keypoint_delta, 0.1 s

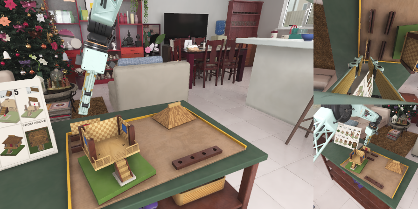R -306 294 674, -29 94 -15, 40 -2 -92, 23. Base. Camera 435, 0 39 92, 100 1 0

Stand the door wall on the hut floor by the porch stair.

R502522500494497502494499502 B500500500
